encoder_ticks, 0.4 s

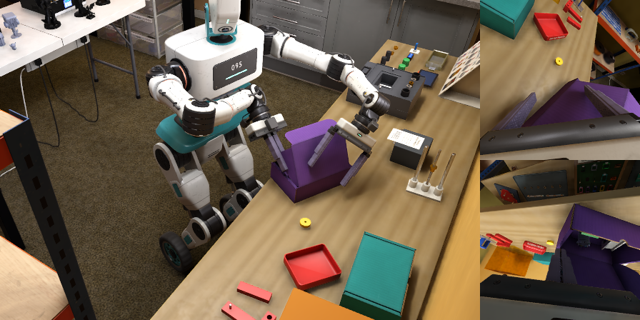R joints 101 19 -105 130 45 -102 115, 468 -78 100, 78 -13 -61, 10 99 -8, 2. L joints 83 20 -73 58 -68 79 -6, 578 4 100, -8 -64 -76, -63 -56 54, 124. Torso joints 281. Base. Camera 1157 -957 1064, -54 53 -65, 68 73 2
3199,2264,850,3530,2565,887,3358,2,2997,2274,1213,2705,1277,2945,1984,124,281,0,0,2048

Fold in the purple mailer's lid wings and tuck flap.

3200,2265,850,3531,2566,888,3358,0,3008,2270,1213,2674,1274,2957,1967,124,281,0,0,2048
